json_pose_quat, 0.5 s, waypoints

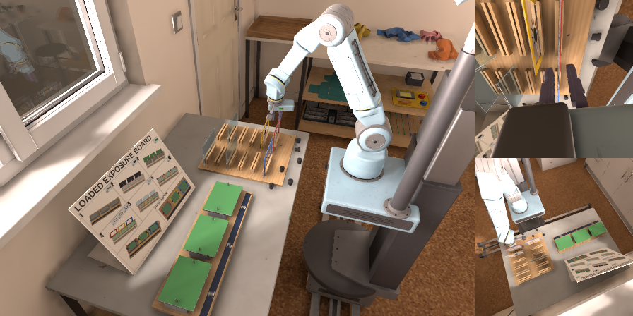R 446 -128 912, 3 -18 -98, -98 -21 1, 18. Base. Camera 238 1016 1665, 24 -72 -65, -95 -31 -1
{"arm": {"position": [0.446, -0.128, 0.912], "rotation": [0.061, 0.775, -0.625, 0.066], "gripper": 0.018}, "base": [0.000, 0.000, 0.000]}

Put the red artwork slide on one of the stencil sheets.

{"arm": {"position": [0.441, -0.164, 0.886], "rotation": [0.001, 0.715, -0.699, 0.004]}}
